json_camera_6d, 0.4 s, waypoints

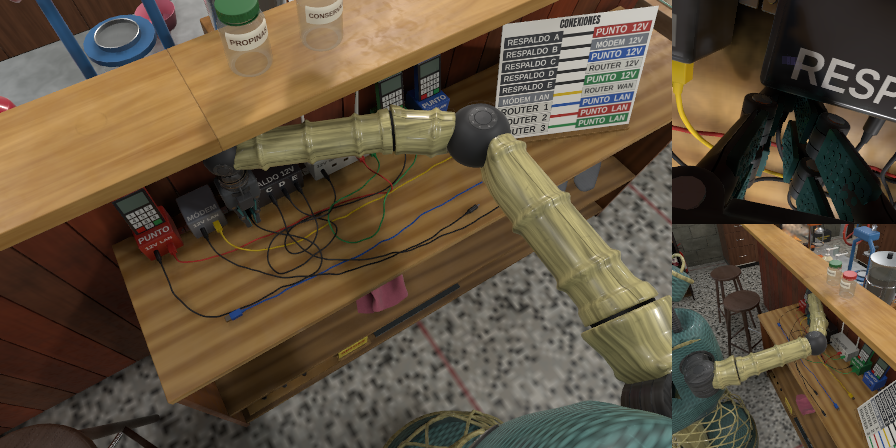R -209 -25 1058, 4 48 87, 87 -45 21, 11. Base. Camera 958, -3 -48 -88
{"arm": {"position": [-0.209, -0.025, 1.058], "rotation": [-0.495, -0.751, 0.437, 0.868, -0.449, 0.211], "gripper": 0.011}, "base": [0.000, 0.000, 0.000]}

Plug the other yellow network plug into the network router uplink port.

{"arm": {"position": [-0.209, -0.025, 1.058], "rotation": [-0.495, -0.747, 0.444, 0.868, -0.448, 0.213], "gripper": 0.026}, "base": [0.000, 0.000, 0.000]}
